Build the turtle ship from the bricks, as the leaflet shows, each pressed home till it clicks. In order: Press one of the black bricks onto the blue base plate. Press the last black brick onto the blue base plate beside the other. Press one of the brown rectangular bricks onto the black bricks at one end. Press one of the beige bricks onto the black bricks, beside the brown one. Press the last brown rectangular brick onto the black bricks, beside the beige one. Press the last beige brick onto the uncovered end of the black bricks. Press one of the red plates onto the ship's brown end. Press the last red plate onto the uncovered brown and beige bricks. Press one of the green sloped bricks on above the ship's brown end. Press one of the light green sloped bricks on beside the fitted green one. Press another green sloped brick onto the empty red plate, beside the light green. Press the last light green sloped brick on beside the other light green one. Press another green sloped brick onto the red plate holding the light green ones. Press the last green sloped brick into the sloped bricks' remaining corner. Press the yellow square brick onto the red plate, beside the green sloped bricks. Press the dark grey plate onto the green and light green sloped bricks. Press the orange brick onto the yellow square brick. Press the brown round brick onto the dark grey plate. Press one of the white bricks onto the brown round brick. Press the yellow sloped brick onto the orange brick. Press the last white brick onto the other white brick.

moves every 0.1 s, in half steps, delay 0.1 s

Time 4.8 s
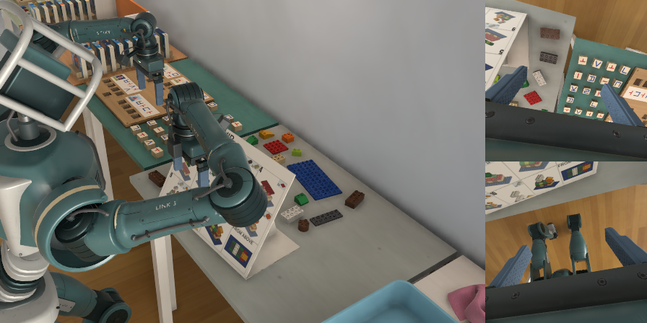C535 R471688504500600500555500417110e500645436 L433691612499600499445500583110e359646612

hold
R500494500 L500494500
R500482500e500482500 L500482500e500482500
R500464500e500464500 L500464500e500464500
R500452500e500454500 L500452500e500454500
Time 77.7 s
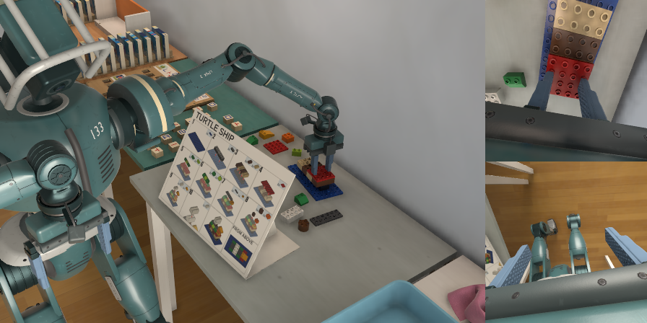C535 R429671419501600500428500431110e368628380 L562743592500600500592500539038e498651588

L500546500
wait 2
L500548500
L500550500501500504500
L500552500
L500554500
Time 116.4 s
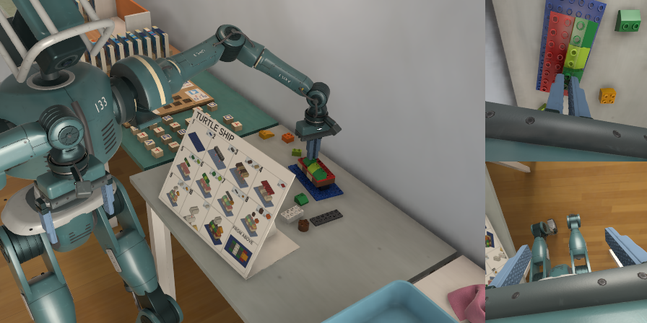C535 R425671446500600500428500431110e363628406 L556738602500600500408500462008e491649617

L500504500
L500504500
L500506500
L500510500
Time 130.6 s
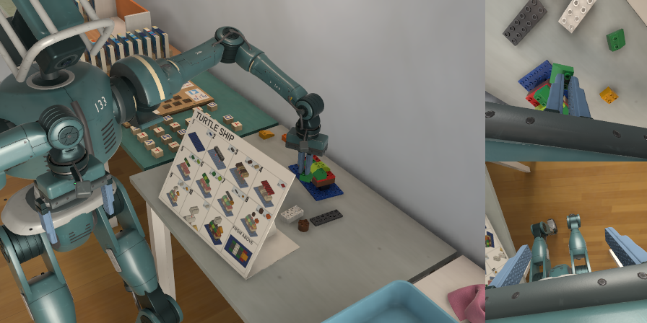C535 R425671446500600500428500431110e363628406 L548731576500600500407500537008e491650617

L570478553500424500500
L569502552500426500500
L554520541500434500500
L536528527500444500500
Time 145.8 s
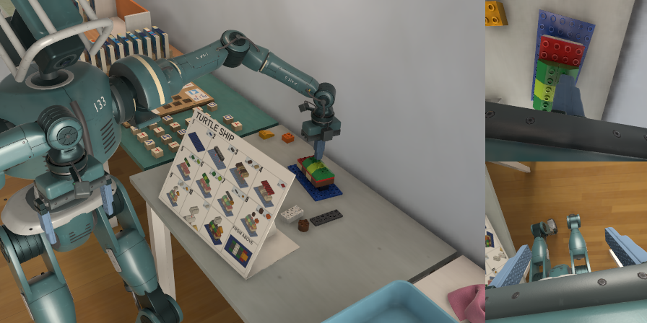C535 R424671446500600500428500431110e363628406 L561739604500600500593500538000e494652614

hold
L498510501
L498502501
L493488501
L480472501500498500540e477486520
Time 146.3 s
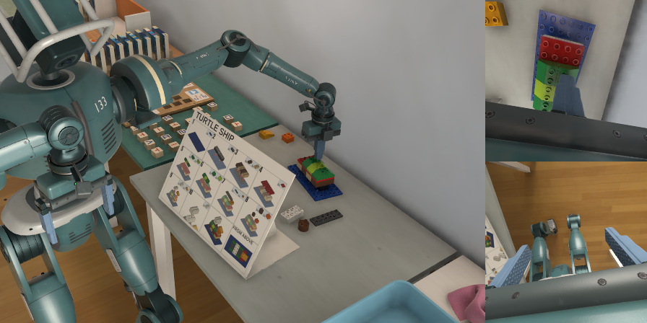C535 R425671446500600500427500431110e363628406 L561739604499600500593501538000e494652614

L448464501500492500540e452470536
L416472501500486500540
L399496503500484500537
L394520500500482500500
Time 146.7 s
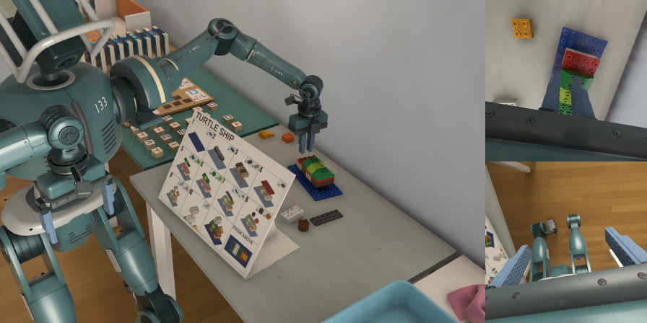C535 R425671446500600500428500431110e363628406 L548732604500600500590500544021e485646621

L397548500500482500500
L408562501500482500500
L436564500497484500500
L467554499498486501500
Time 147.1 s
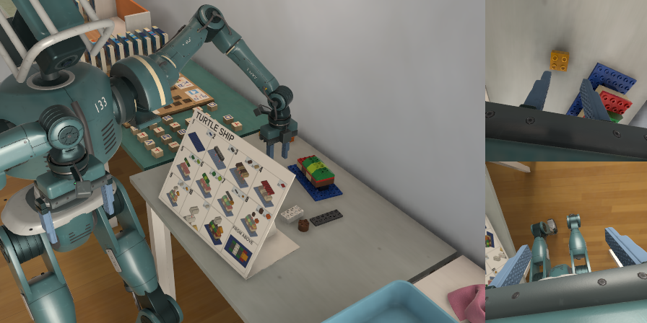C535 R425671446500600500428500431110e363628406 L527743604500600500583500556044e476637625

L489538499500492500500e511516498
L497522500500496500500
L500508500
hold
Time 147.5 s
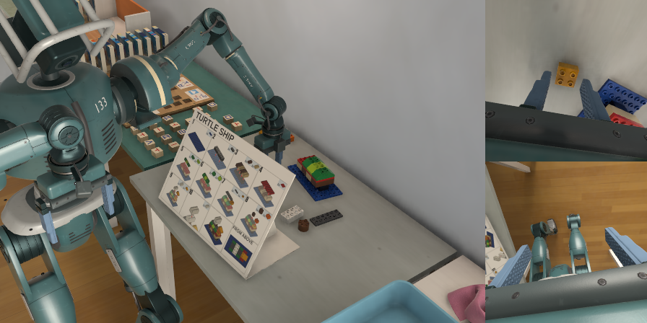C535 R425671446500600500428500431110e363628406 L525750604500600500580500560044e478640624

hold
L501510502
L503520500
L502522499
L500520500
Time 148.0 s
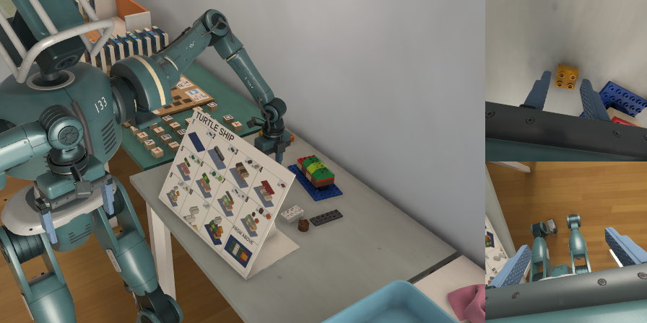C535 R425671446500600500428500431110e363628406 L525752604500600500580500560044e479641624

L500514500
L500510500
hold
hold
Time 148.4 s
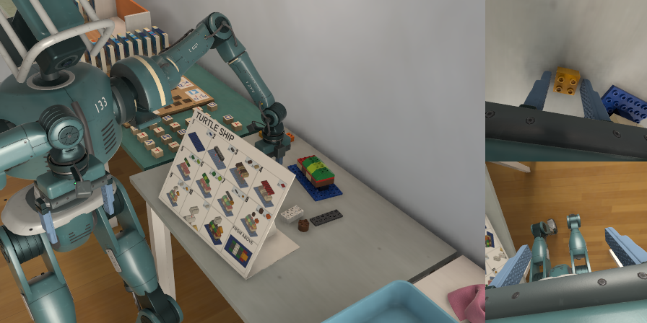C535 R425671446500600500428500431110e363628406 L525755604500600500580500560044e481642623

hold
L500500500500500500473
hold
hold
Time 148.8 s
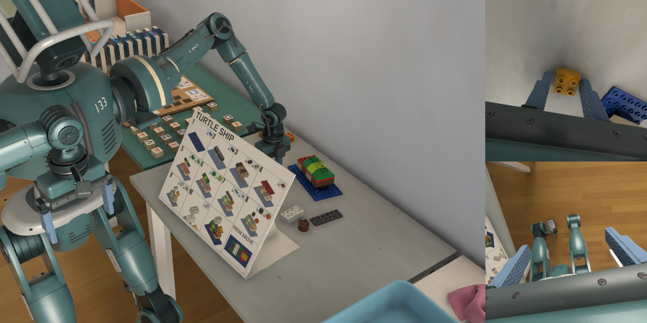C535 R425671446500600500428500431110e363628406 L525756604500600500580500560037e481642623

hold
hold
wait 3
L500486500
L503468500500502500500
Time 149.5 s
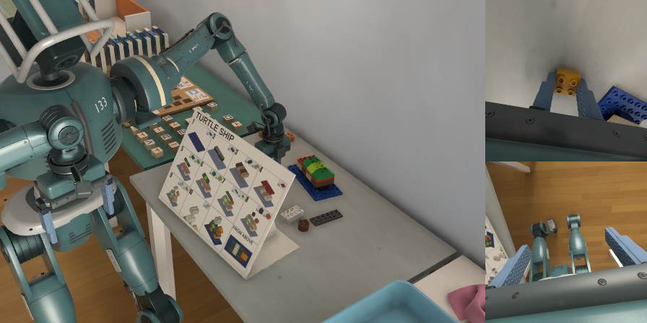C535 R425671446500600500428500431110e363628406 L525756604500600500580500560030e481642623

L513444502500506500500
L524424506500510500500
L543414510500512500500e477488510
L561414513500514500500e490502506
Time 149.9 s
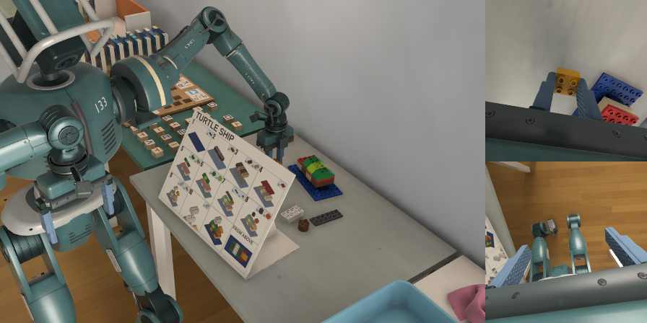C535 R425671446500600500428500431110e363628406 L529742605500600500583500556030e475637625

L564432513500516500500
L563456512500516500500
L570484513500514500500
L576508514500514500500
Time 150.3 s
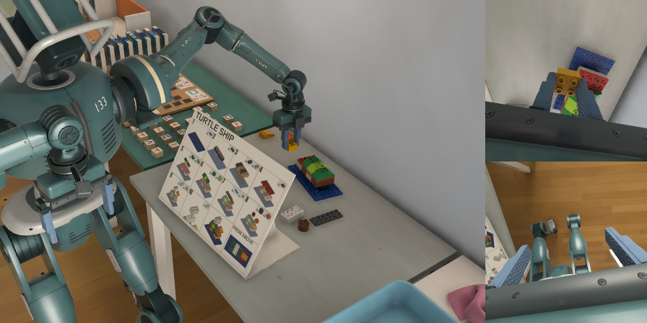C535 R425671446500600500428500431110e363628406 L543729608500600499589500546030e479641624

L560524511502514499500
L539528508502510499500
L518524506502506499500
L507516502
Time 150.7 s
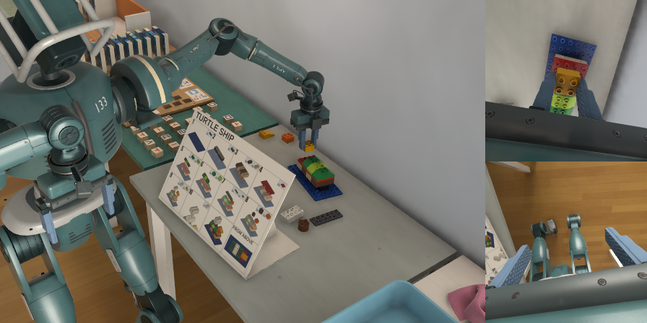C535 R425671446500600500428500431110e363628406 L553733610500600500592500539030e486646620

L501508502
hold
hold
L500502500
L498506501501500502500
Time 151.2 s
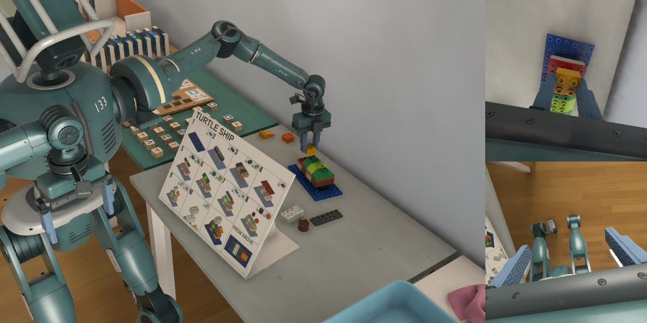C535 R425671446500600500427500431110e363628406 L554735610500600500593500538030e487647619

L498516501
L500522500
L502522499
L500518500
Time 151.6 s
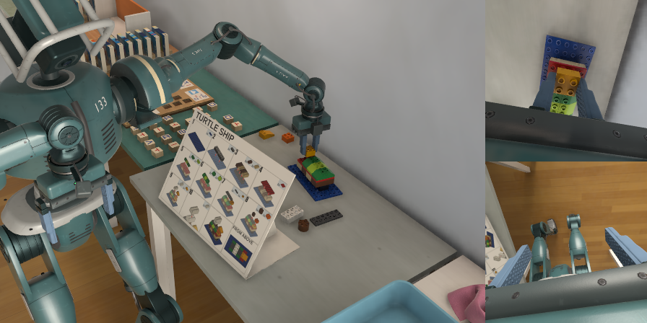C535 R425671446500600500428500431110e363628406 L554738610500600501593500538030e489648619

L500512500
L500508497
L502504496
L502504499
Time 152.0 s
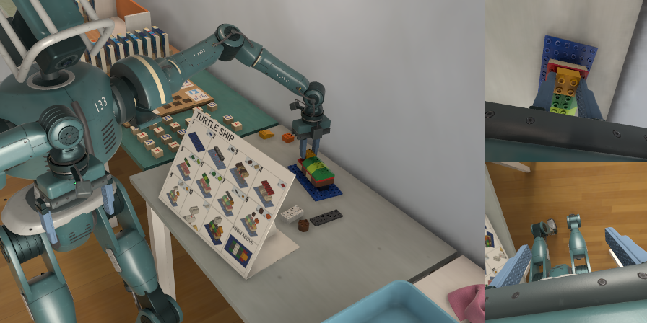C535 R425671446500600500428500431110e363628406 L554741610500600501593500538030e490649618

L500504500
L500506500
L500510500
L500512500
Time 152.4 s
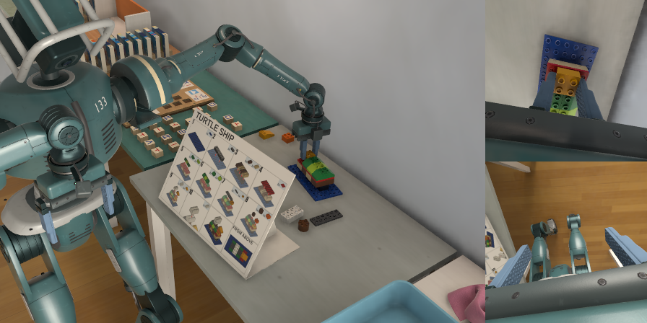C535 R425671446500600500428500431110e363628406 L555742610500600501593500538030e490649617

L500518500
L500522500
L500522500
L500524500
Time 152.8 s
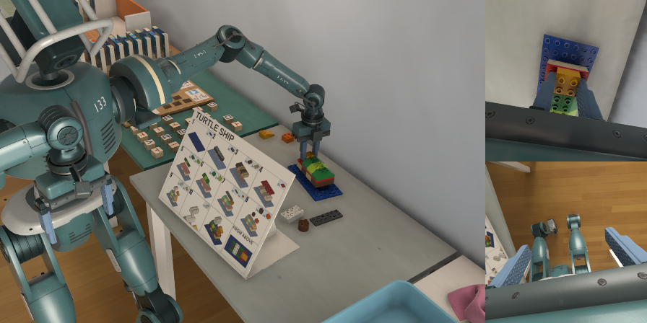C535 R424671446500600500428500431110e363628406 L555743610500600500593500538030e491650617

hold
L500526500
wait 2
L500514500
L498506501
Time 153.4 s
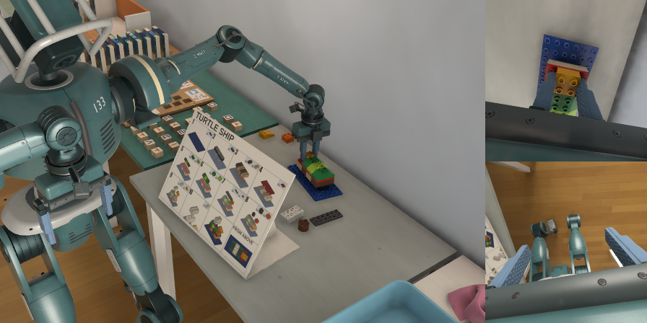C535 R424671446500600500428500431110e363628406 L555743610500600500593500538030e491650617

L498502501
L500500500500500503510
L500500500500500503509
hold
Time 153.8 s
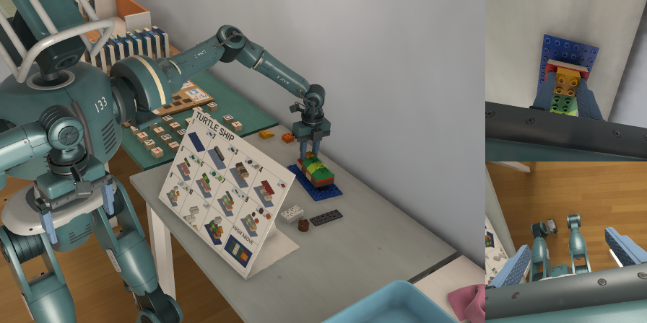C535 R425671446500600500428500431110e363628406 L554743610499600500593501538039e491650617

hold
L500496500
L500484500
L500470497500502500500
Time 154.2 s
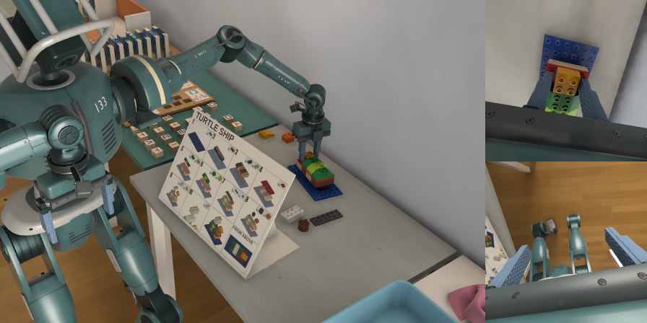C535 R425671446500600500428500431110e363628406 L554742610499600500593501538039e491649617

L501460480500510500500
L505458454499524498505e492498507
L511466419500544497500e506510498
L518478389502564499500
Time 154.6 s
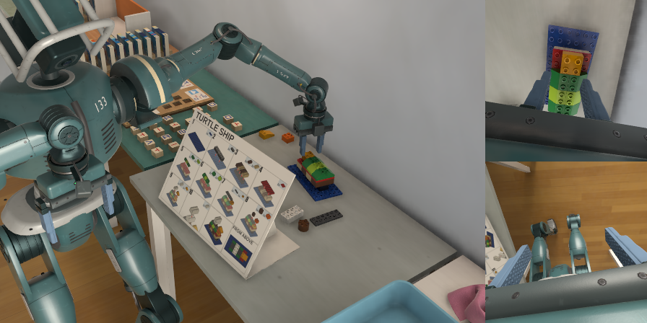C535 R425671446500600500428500431110e363628406 L556733600500600500598500521044e489648618

L519498372500576500500
L518514371500578500500
L516528378500578500500
L515540386500578500500
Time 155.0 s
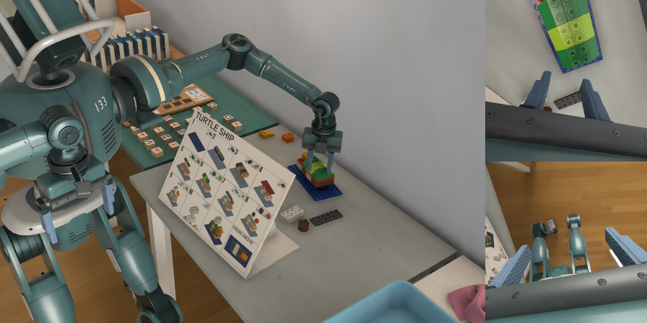C535 R425671446500600500428500431110e363628406 L559734576500600500596500471044e496653613

L515558402500578500500
L513572420500576500500
L509566440499570498500
L506546458499556498500
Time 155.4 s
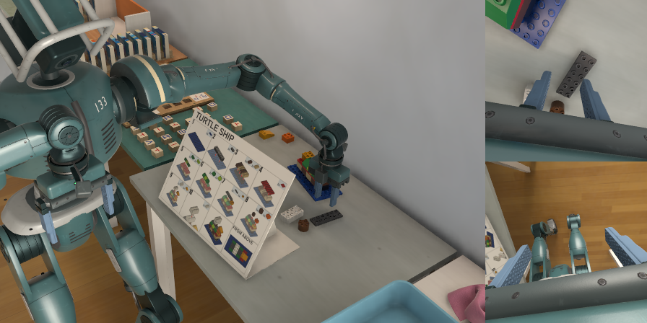C535 R425671446500600500428500431110e363628406 L562747557499600500565501424044e506663600

L503528479500536500500
L501518492500516500500
L502510499
hold
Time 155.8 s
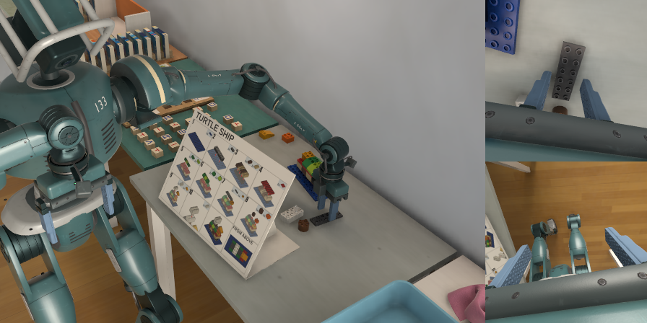C535 R425671446500600500428500431110e363628406 L562753552500600500546500411044e508668595

hold
hold
L501508502
L503518503
L501520502
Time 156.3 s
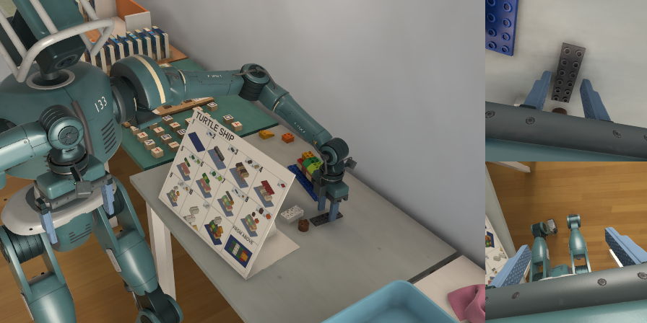C535 R425671446500600500428500431110e363628406 L563754553500600500546500411044e508668594

L500514500
L500508500
hold
hold
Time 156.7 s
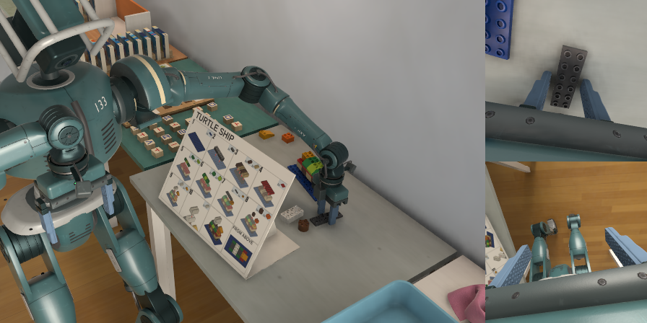C535 R425671446500600500428500431110e363628406 L563757553500600500546500411044e509670593

L500500500500500500473
hold
hold
hold
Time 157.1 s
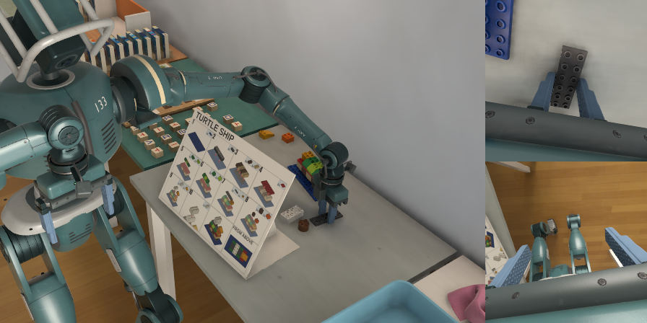C535 R425671446500600500428500431110e363628406 L563757553500600500546500411031e509670593

hold
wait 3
L500486500500498500500
L500468503500492500500
L500444516500476500500
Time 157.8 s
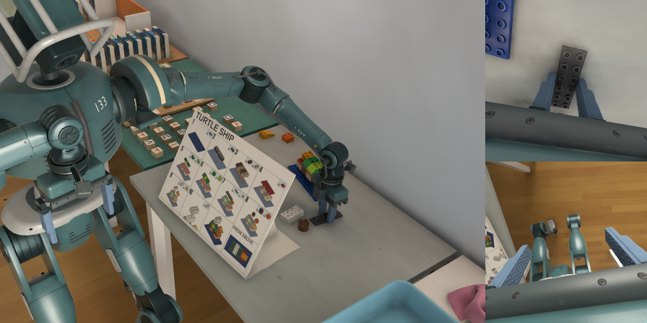C535 R425671446500600500428500431110e363628406 L563755553500600500547500412031e508668595

L496426530500456500500
L497420539500440500500
L497426548500432500500
L497438569498428501500
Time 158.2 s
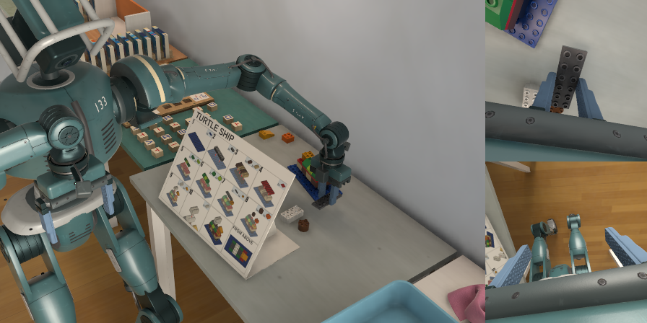C535 R425671446500600500428500431110e363628406 L562742558500600500570500429031e505663601

L494450587498428501500
L493470596500428500500
L495486595500428500500
L495504592500428500500e472482529
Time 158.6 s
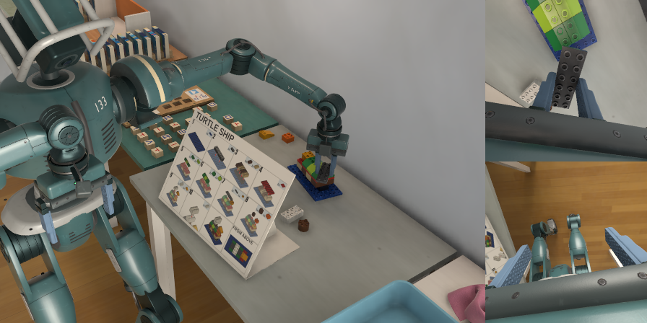C535 R425671446500600500428500431110e363628406 L561731575500600500597500475031e498655610

L495516586500430500500e479490521
L497522564500438500500
L497524539500452500500
L500520518500472500500
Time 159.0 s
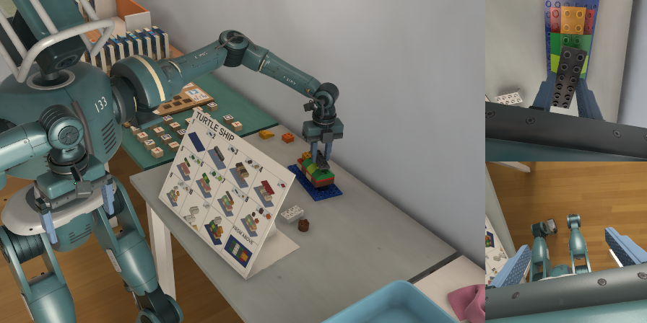C535 R425671446500600500428500431110e363628406 L560734594500600500596500530031e493652615

L501514507
L500508500500498500500
hold
hold
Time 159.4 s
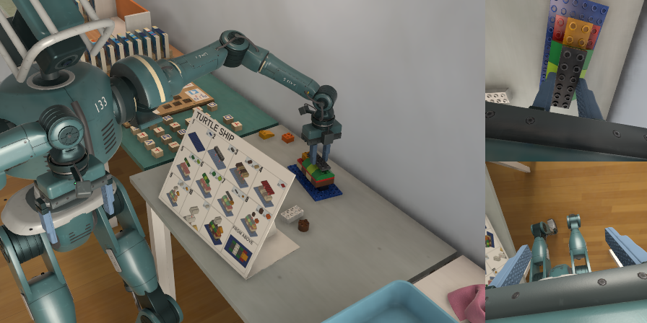C535 R425671446500600500428500431110e363628406 L560737595500600500593500538031e494652615

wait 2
L498502501
L498506501501500502500
L500508500
L502508499
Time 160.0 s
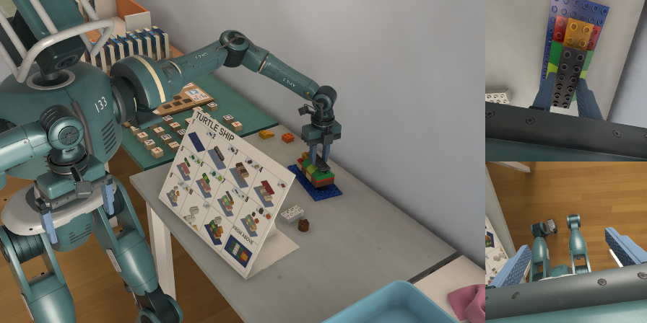C535 R425671446500600500428500431110e363628406 L560737595500600500593500538031e494652614

L502506499
L502506496
L500510497
L500512500
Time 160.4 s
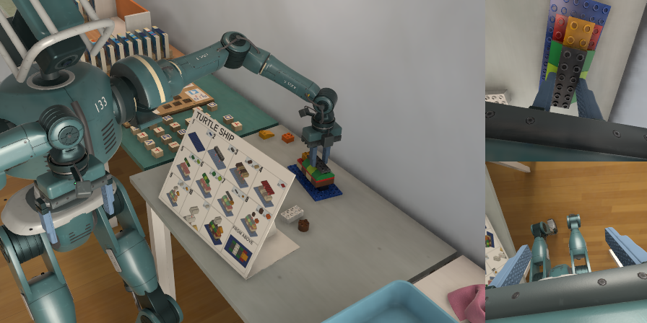C535 R425671446500600500428500431110e363628406 L561738595500600501593500538031e495653614

L500518500
L500522500
L500526500
L500530500
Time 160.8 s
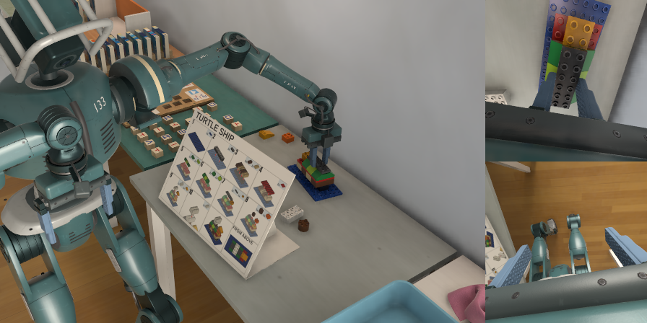C535 R424671446501600500428500431110e363628406 L561739595500600501592499538031e495653613

L500534500
L500536500
hold
hold
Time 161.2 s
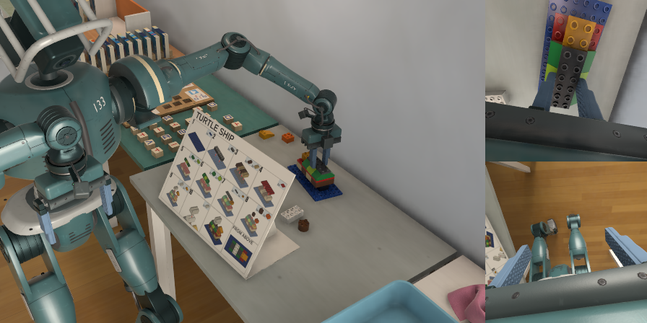C535 R424671446501600500428500431110e363628406 L561740595500600500592499538031e495653613

hold
L500518500
L500506500
L500502500
L500500500500502503510
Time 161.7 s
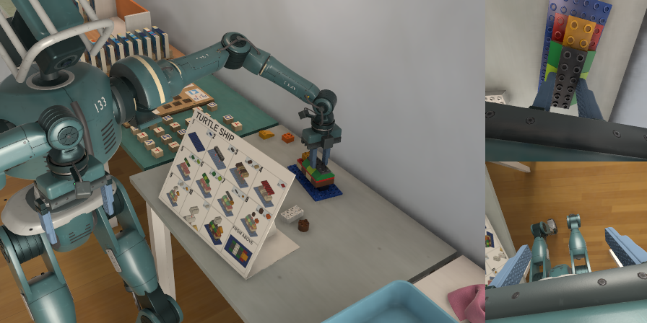C535 R425671446500600500428500431110e363628406 L561740595500600500592500538031e495653614

L498500501498502501509
L500500500500500500500
hold
L499498498
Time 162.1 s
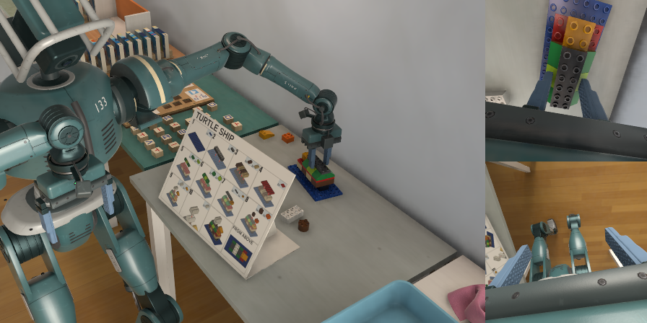C535 R425671446500600500428500431110e363628406 L561740595500600500593500538040e495653614

L500486500
L497468500500500500505
L483452499
L469444498500502500500
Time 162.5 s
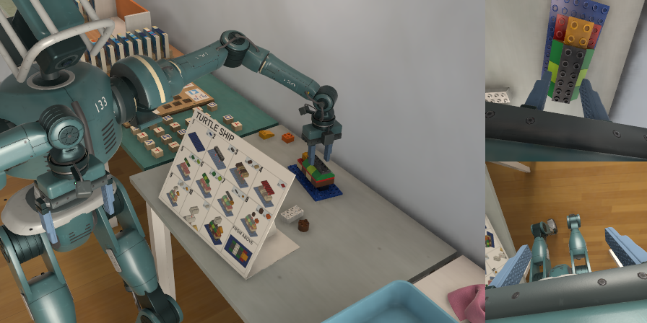C535 R425671446500600500428500431110e363628406 L559733595500600500593500538045e492651616

L470460499500510500500
L479480503500520500500
L487492503498534501500
L491496505498548501500e491504508
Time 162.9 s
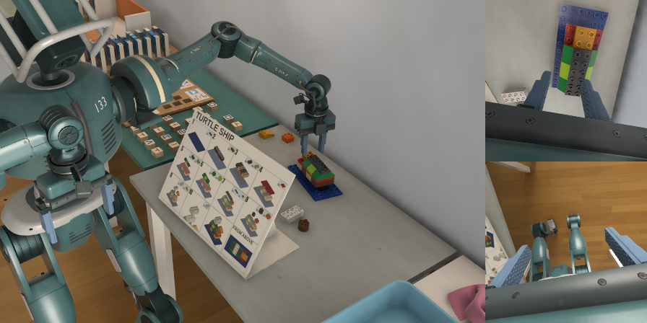C535 R425671446500600500428500431110e363628406 L554728595500600500596500527045e488647619

L493496504497566500500
L493496504497582500500
L494496505498592501500
L494498505498596501500
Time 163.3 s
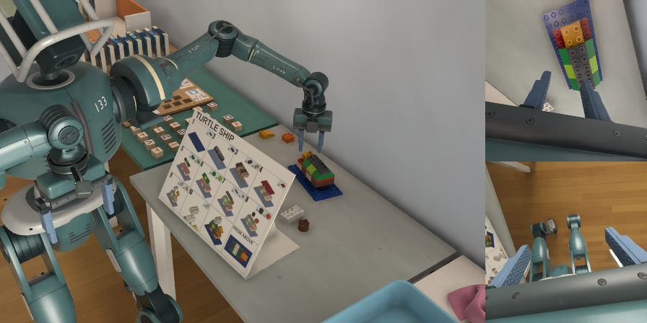C535 R425671446500600500428500431110e363628406 L553727596499600498597500475045e486647620

L494498505497600503500
L494498505497602503500
L495496504497602503500e498506501
L497498505500600503500
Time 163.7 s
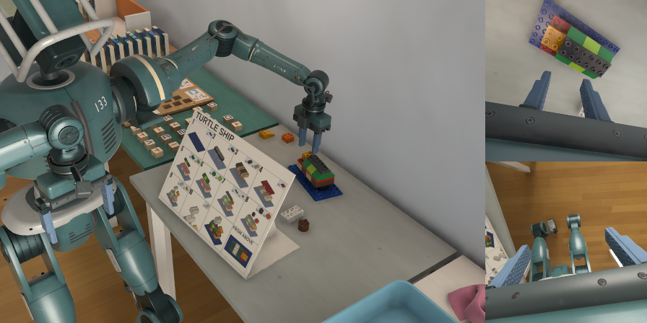C535 R425671446500600500428500431110e363628406 L551726597495600498547500412045e486647620

L497498505500600503500
L497498505500600503500
L495496507500600503500e498504501
L495498507503602503500e498504501
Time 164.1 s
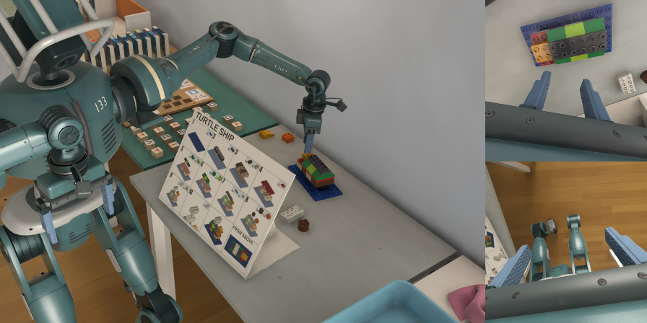C535 R425671446500600500427500431110e363628406 L551725598493600502475500403045e486648620

L497498508503600503500e498502501
L497498508503600503500e497500503
L495496507503600503500
L495496507504600502500
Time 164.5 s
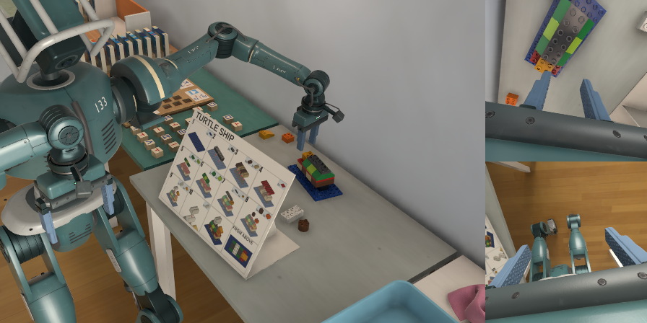C535 R425671446500600500428500431110e363628406 L550725600495600508416500446045e485648621

L497498508504600502500
L496498511506602500500
L496498511504600499500e479494513
L496496511504600499500e472496516
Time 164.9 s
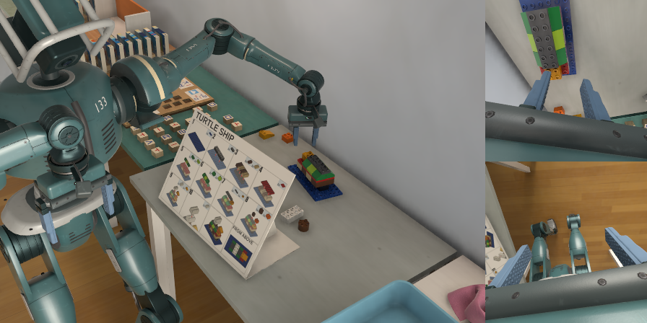C535 R425671446500600500428500431110e363628406 L549724602501599513400500508045e483646622

L496498511503592500500
L496498511503584500500
L495498512502570499500
L495496515502554499500
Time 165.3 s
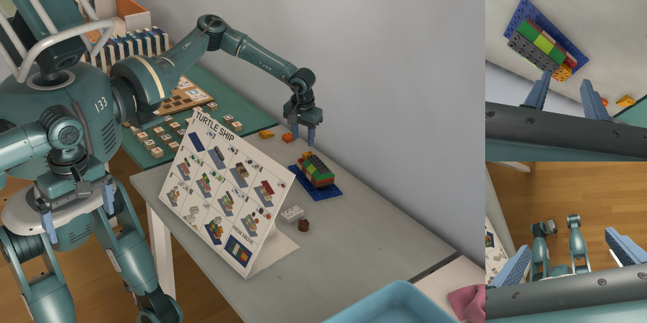C535 R425671446500600500428500431110e363628406 L548724604510599511426500567045e478644625

L496496522502536499500
L493498535502522499500
L490510567500510500500e474500512
L488524596e474504512
